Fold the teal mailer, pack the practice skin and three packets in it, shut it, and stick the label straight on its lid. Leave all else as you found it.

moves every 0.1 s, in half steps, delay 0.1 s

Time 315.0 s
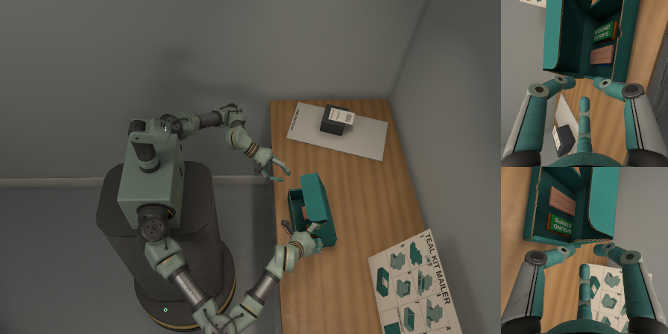C555 R555821405549561562585451481032t500476647i521512647m479512646e477797319 L530825472577553465437552442032t500524647i521488647m479488647e476826554

R525448546464420509500 L479460456530546513500
R532468582468420499500 L500474433524542502500
R538494617474422488500 L522486414518538491500
R543512638477424480500 L535494404515536484500
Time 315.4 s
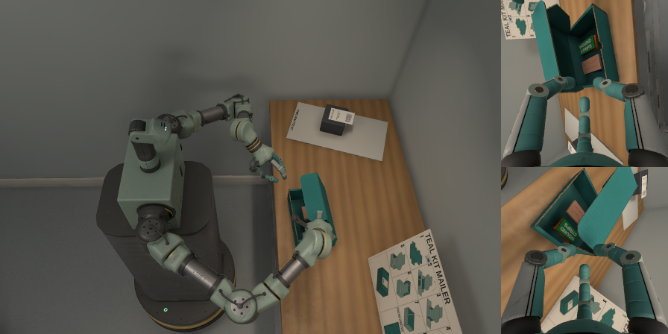C555 R559813412517576563585456530032t500476647i521512647m479512646e493787335 L527819465563565457422555470032t500524647i521488647m479488647e485813552

R543518638481428479500 L537496407513534480500e542530415
R539520628483436479500m499500501 L532496416511530481500e532532424
R533520614485444481500m497500502 L528498425509526483500
R524520593488456486500m495500503 L524496441506520487500
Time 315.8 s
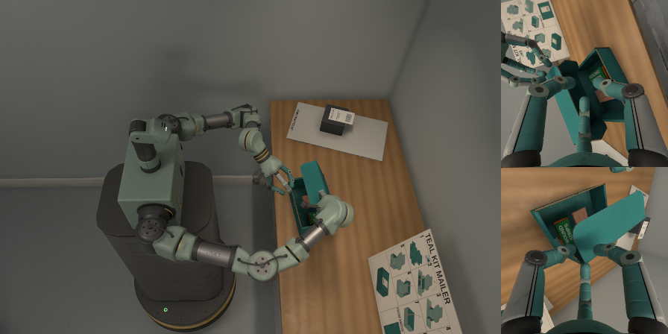C555 R566815433500582557558453567030t500476647i521512647m483512644e507784365 L533819449559564450424564490032t500524647i521488647m479488647e493816538

R511514558m493501504 L512498463
R502512527496488497500m491501504
Rm490501504 L499496494
R498512502498500500500m488502505
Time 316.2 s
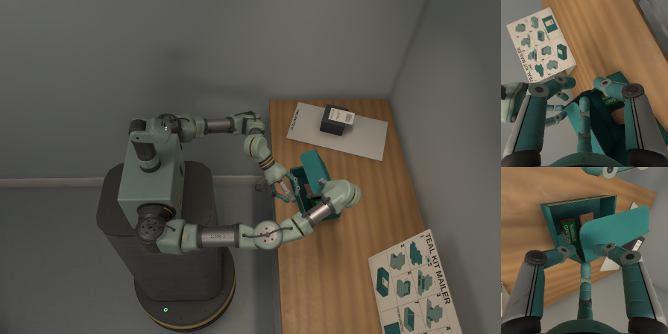C555 R570816445494585553541454579028t500476647i521512647m485511644e510781384 L536819441558562447427568499032t500524647i521488647m479488647e495818532

R498512500m488502505
Rm486503505 L500498502
Rm485503505 L499494506t500503500i502499500m497498500
Rm484503506 L497464534t500511500i510494500m490494500
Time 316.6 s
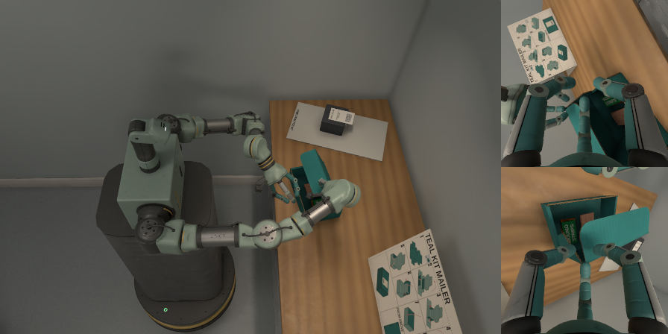C555 R570816445495585553540454579028t500476647i521512647m484511644e510781385 L536819441558562447427568499032t500524647i521488647m479488647e495818532

Rm483504506 L498430566502500502500t500511500m490494500
Rm482504506 L518424588511490518500
R498512502m481504506 L546444592520480538500
Rm480504506 L573468589530472555500
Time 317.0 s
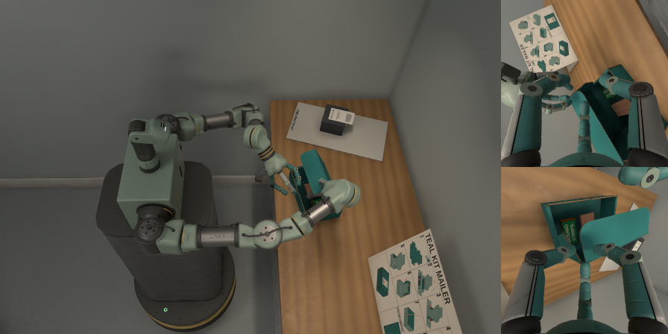C555 R569816445495585553540453579029t500476647i521512647m484511645e510781385 L537811449558564449425567499053t500535647i530483647m470483647e495809539

Rm479505506 L588482587534466564500e529372472
Rm491503502 L588486581536466564500
Rm506499498 L580488573535468560500
Rm510498497 L573492564530472553500
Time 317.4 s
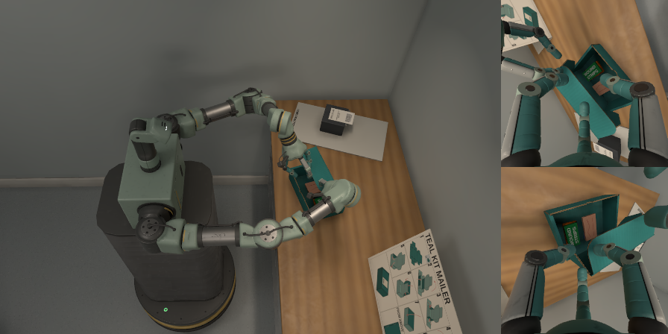C555 R570818446494585552540454579040t500476647i521512647m467514650e510781385 L550808465538588472408538494056t500536647i531482647m469482647e499787537

Rm511498497 L572502556524476542500
Rm507499498 L575512548519482533500
L561516536515488523500
L535512520
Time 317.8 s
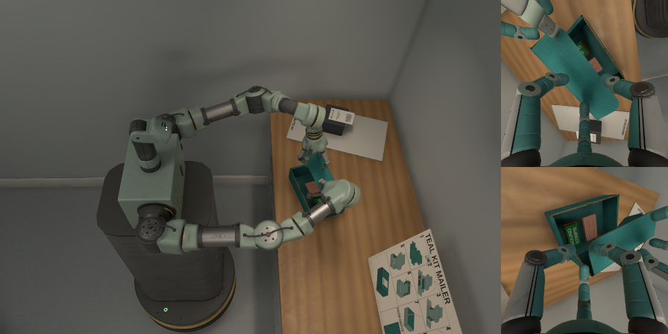C555 R570818445494585552541454579033t500476647i521512647m477513647e510781385 L563809475515598490402513484056t500536647i531482647m469482647e503775524

hold
L500498502502498498500
hold
hold
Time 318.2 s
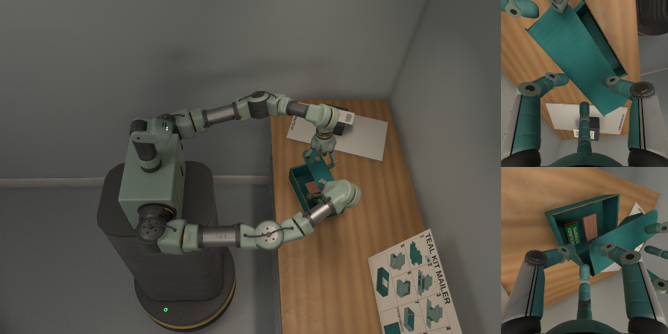C555 R570818445494585552541454579032t500476647i521512647m479512647e510781384 L568810478509599494402508482056t500536647i531482647m469482647e505773518

R498484473 L505504507499494504500
R502470450 L516512515499488508500
R505456430 L521516520496484510500
R502456425 L521516520496484510500
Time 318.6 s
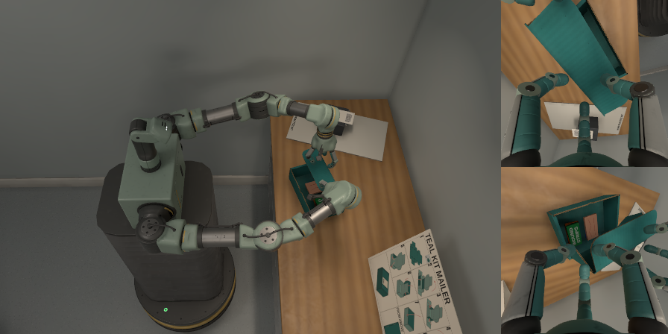C555 R570816442494585552541454579032t500476647i521512647m479512647e510780383 L569811479508599494402507479056t500536647i531482647m469482647e505773516

R499466431 L514518514497488506500
R494480438 L505520507
R491492444 L498522502
R490496446 L496522499
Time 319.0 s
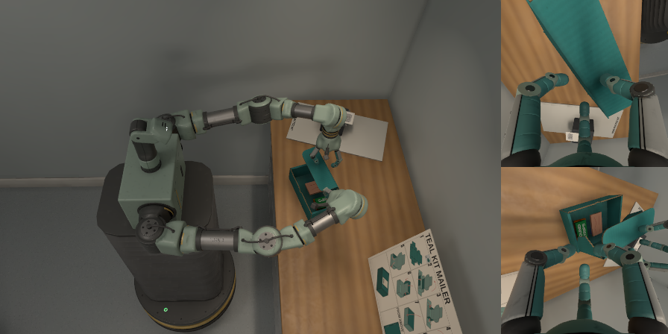C555 R571810430494585552541454579032t500476647i521512647m479512647e509777377 L572815482504600492404502472056t500536647i531482647m469482647e506774512

R490500446 L496524499t500501500
R492500450 L496524499
R493498465 L490520496503500494500
L483516495504500488500t500501500
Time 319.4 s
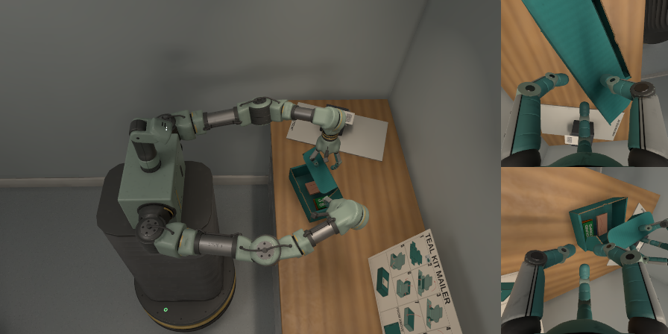C555 R571810421495585552541454579032t500476647i521512647m479512647e508778370 L572818481504600492404502472056t500536647i531482647m469482647e506777513

L476516496507500483500
L472516496507500481500
R494498501 L472516496507500481500
L475516494505500481500
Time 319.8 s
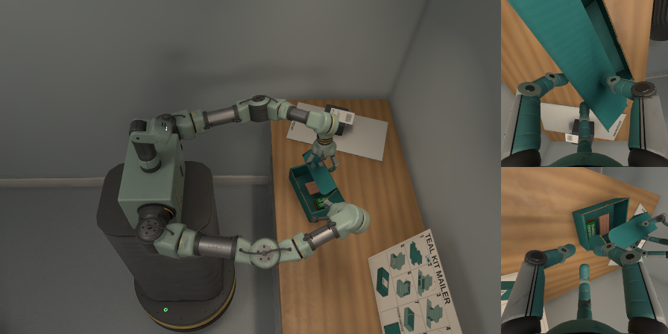C555 R571810419494585552541454579032t500476647i521512647m479512647e508778369 L570821480512599496405510472057t500536646i531482647m469482647e505780520

L475518494505500481500
L475520492505500483500
L481514495504500488500i500504499m499503499
L486512496
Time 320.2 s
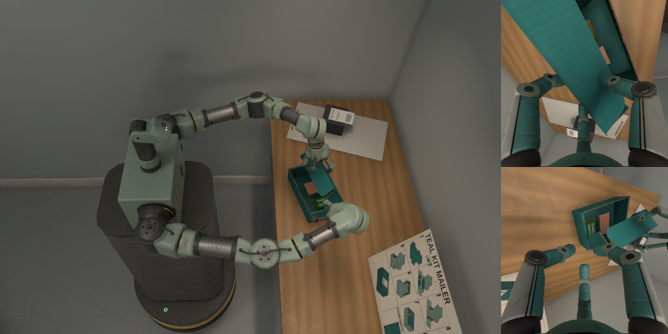C555 R570810419494585552541454579032t500476647i521512647m479512647e508778369 L567823480523597499407522472059t500537646i531479647m469479647e503783527

Li500506500m499504500
Lt500499500i500504500
Lt500496499i495506499m504505499
Lt500494499i494506499m506506499
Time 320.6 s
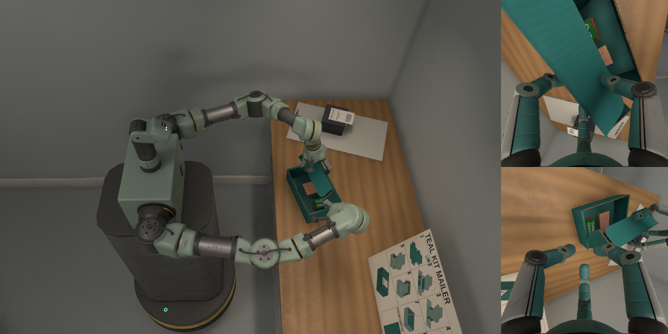C555 R570810419494585552541454579032t500476647i521512647m479512647e508778369 L566824479526597500407525472058t500537646i531479646m469480646e502784528

hold
Li494506499m506506499
R494496501 Lt500495499i494507498
hold
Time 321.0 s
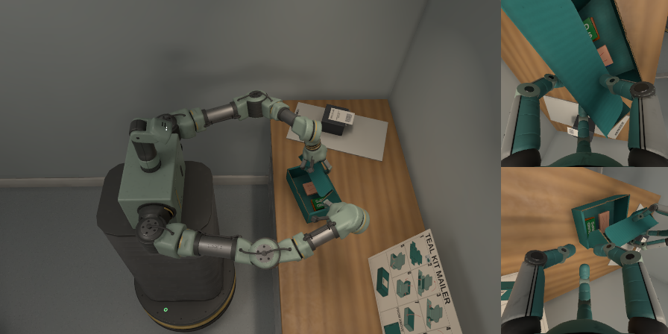C555 R571810419494585552541454579032t500476647i521512647m479512647e508778369 L566824479526597500407525472055t500534646i530480646m471480646e502784528

Lt500497499i497505499m503504499
R494498501 Lt500498500i500504500m501502500
Li501503500m500502500
Lt500499500m499502500
Li501503500
R486506498506506503500t500505500i493496500m505497500 Li501503500m498502500
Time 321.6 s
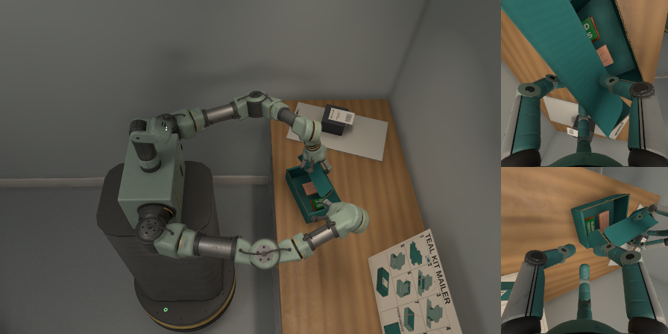C555 R570810419494585552541454579032t500476647i521512647m479512647e508778368 L566825479526597500407525472052t500534646i528480646m472481646e502784529

R468518497513516506500i491495500 Lt500499500i502503501
R450530494519526507500t500505500i496497500m505497500e472556398
R438538492523530510500t500505500i495497500m505497500 Lm498501501
R428546495529536511500t500505500m505497500
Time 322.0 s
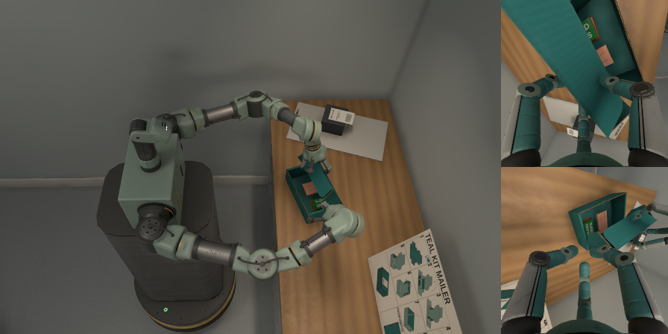C555 R567813419496582557548451573021t500481647i514509647m483510647e505783359 L566825479526597500407524472053t500534646i529480646m472481646e502784528

R417558501534542514500t500506497i492495496m508495496
R412572517537542510500t500502499i498499499m503498499 Lm499502500
R420586548530530503500t500501500i501500500 Li501502500
R431594578521518493500i503502502m498501502 Lt500499500
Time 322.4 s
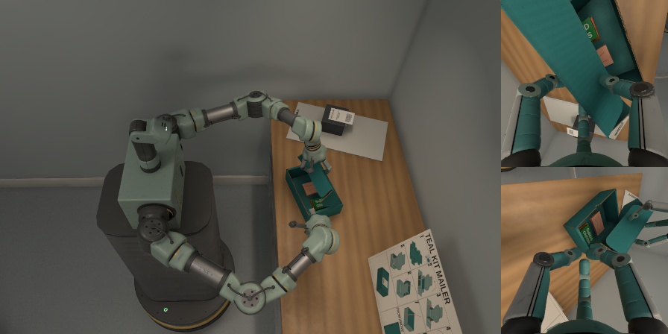C555 R555822420506571570565444551007t500487645i509505645m490506645e495798339 L566825479526597500407525472054t500534646i529480647m471481647e502784529

R442598600514508488500
R447602607511506483500
R447602607511506483500 Li502503500
R453600608510506485500
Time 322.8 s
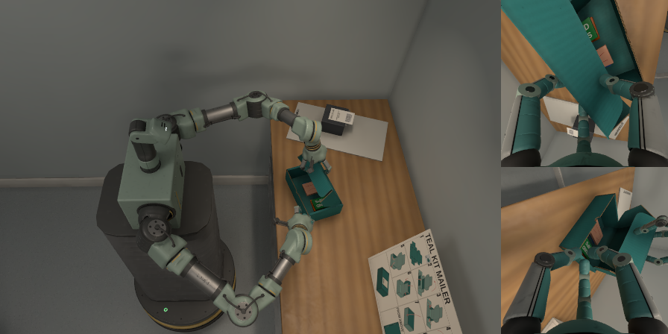C555 R545839434516563576566436539011t500486646i512507647m488507647e490813337 L566825479525597500407524472054t500534646i529480646m471481647e502784528

R472592613508504489500
R491576606506502491500
R506550576503502494500
R511526544
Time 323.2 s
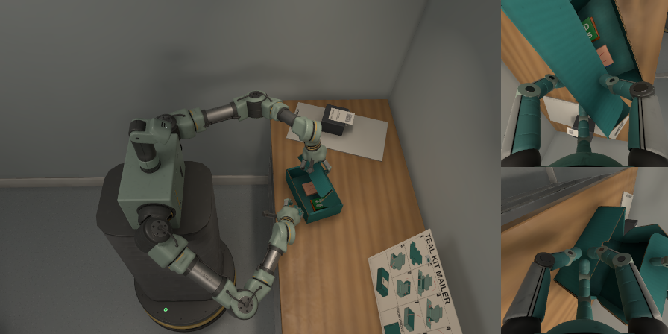C555 R540855452522558578562430535011t500486646i512507647m488507647e489828347 L566825479525597500407524472054t500534647i529480646m471481646e502784528

R517508521
R514502512 L494502497503500496500
L486504496504498486500e499520508
L481508495508498477500
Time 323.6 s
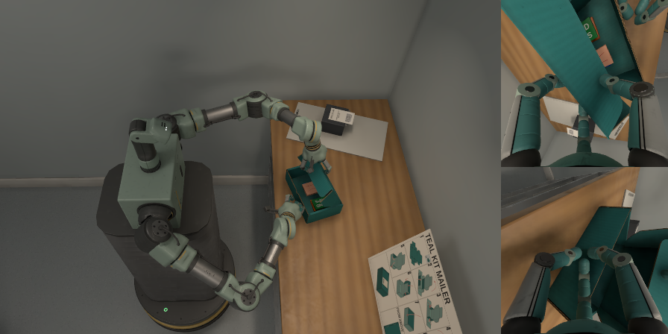C555 R542858458523557579562429534010t500486646i512507647m490505646e491831353 L566825479526597500407525472054t500534647i529480646m471481646e502784528

Rm497504501 L475510492506498473500
L475512492506498475500
Rm496506502 L475516492505498481500
Rm495506502 L475518492504500485500
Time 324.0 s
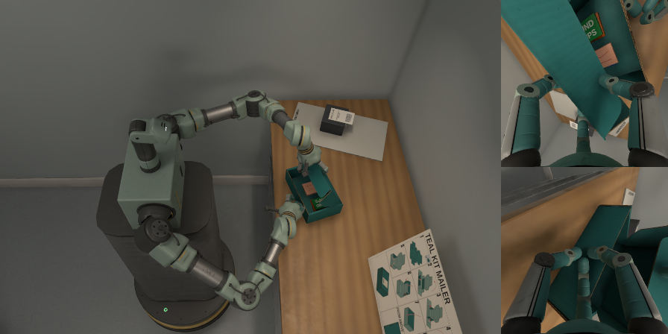C555 R543858459524557578562429533009t500486646i512507647m491503645e491831353 L563825479539592504412539472056t500534646i529477647m470478647e501787532

Rm495507503 L477522490506502489500
Rm494508503 L475526490506502491500
L475528490504502490500
Rm493509503 L475528490503502492500i500511500m501510500
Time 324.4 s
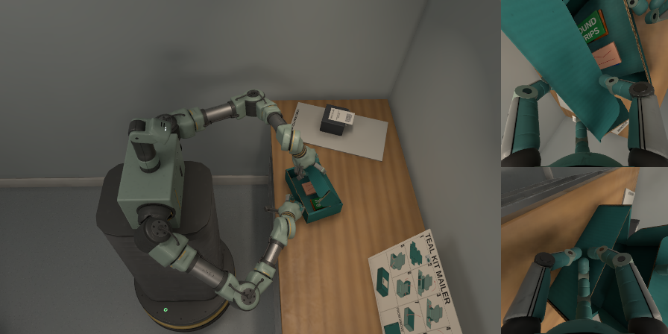C555 R542858459524557578562429533009t500486646i512507647m490504645e491831353 L561826478548587508417548473060t500533646i530472646m470473647e500788534

Rm493510503 Lt500498499i497514499m503513499
Rm492511504 Lt500496499i495517498m505516498
Lt500495499i493519498m507518498
Rm491512504 Lt500495499i492520498m508518498
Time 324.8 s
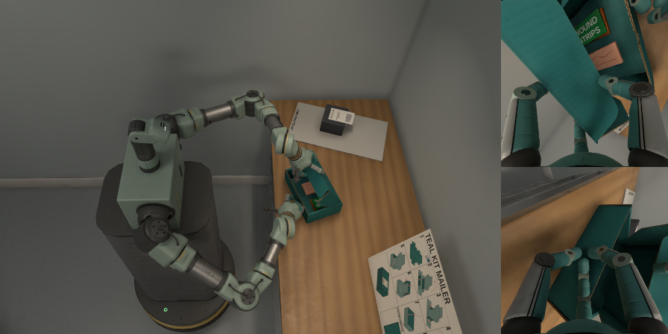C555 R542859459524557578562429533009t500486646i512507647m490504645e491831353 L560827478553584509420554474063t500532646i529468646m471469646e499790535

hold
Rm491513504 Lt500497499i493519498m507517498
Rm490513504 Lt500498500i494515499m506514499
L495514495495500517500t500499500i497505500m503505500
Rm490514504 L506504499491498529500t500501500i501500500m499500500
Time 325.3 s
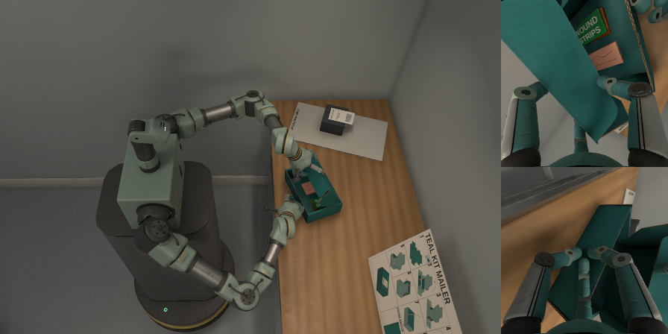C555 R542859459524557578562429533009t500486646i512507647m490505646e491831353 L560827478554584509420554474061t500530646i529468646m471470646e499790535

Rm490514504 L514494500488498537500t500503500i502501500m498501500
Rm490513504 L520482503486498540500t500505500i503502500m498502500
L520476503486500540500t500505500i504501500m497502500
R500494500m496507502 L519474505486500538500t500516501i512501501m490502501
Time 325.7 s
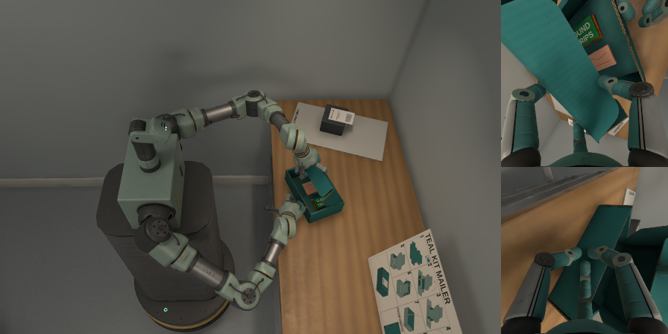C555 R543859459524557578562429533015t500486646i512507647m484511648e491831353 L562827478538592505412538470068t500533646i529463645m469466646e501787532

Rm499502501 L521474505486502538500t500517501i516506501m488502500
R496496497m503499499 L521474509486502536500t500517500i515506500m489506500
R491484470m505495498 L515458508489502529500t500511500i506508500m496507500
R484470433500500502500m506491497 L507436509493500517500i499507500m500506500
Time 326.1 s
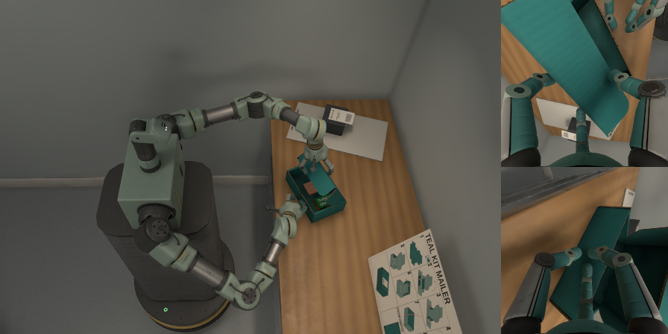C555 R543859459524557579562429534019t500486646i512507647m481517650e491831354 L565823479516599497406514468089t500551647i543468646m458469647e503782525

R499458403497500506500m505492498 L496424510494494509500t500501500
R521456392494502511500m504494498 L486428512491488507500t500495500
R542456391492502515500 L476448521485476508500t500493500m501501500
R553458393491502517500 L473472530478464511500
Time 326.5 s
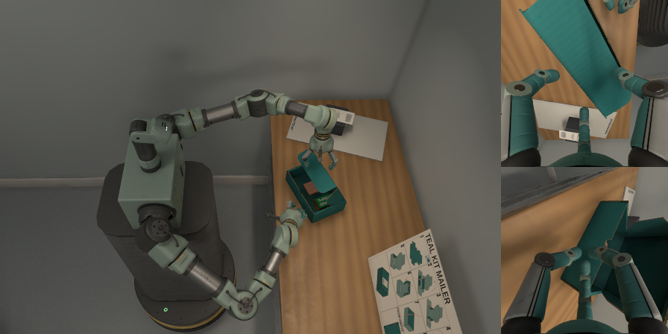C555 R543853445522559578564431534013t500486646i512507647m487509647e488825343 L566813480507599493406504466087t500555646i543475646m457475647e504774521

R557458394491502517500 L470490536473454514500
R559458396491504517500 L466498537469452515500
R566452427494504513500 L464498537469450515500t500499500
R575442471 L464498537469450515500
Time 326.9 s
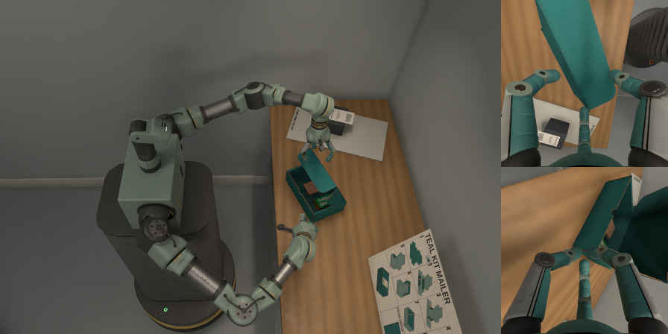C555 R553847427517565574571439537012t500486646i512507647m488507646e489815337 L561810485503598480417492445083t500549646i543475646m458475647e500772531

R585434513497500504500 L464498535469450515500e469528568
R591432539 L466500537469452515500
R585442562 L468506537472454514500
R575456579 L474512536474460512500
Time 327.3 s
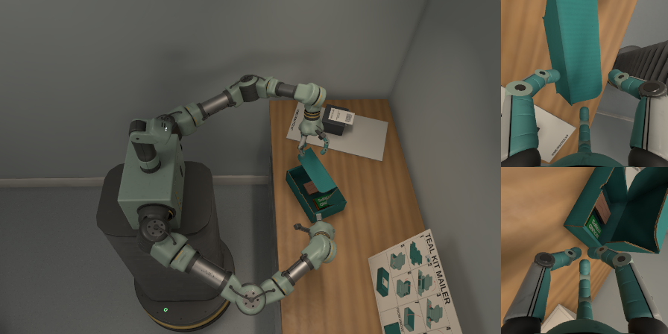C555 R567838425515567573573443537012t500486646i512507647m488507646e497807346 L556810490503593464437474427082t500549646i543475647m458475647e494776544

R548472566 L480512525482472509500
R524486538 L488506512489484504500
hold
L496498497500498500500
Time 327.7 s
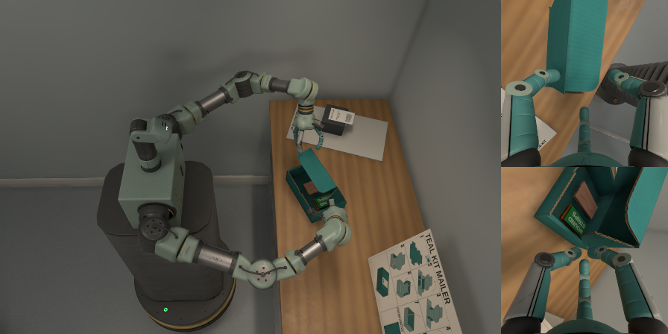C555 R577832436515567573573443538012t500486646i512507647m488507646e505802362 L553812495506589454453462420082t500549646i543475647m458475647e489780553

L497496495
hold
hold
hold
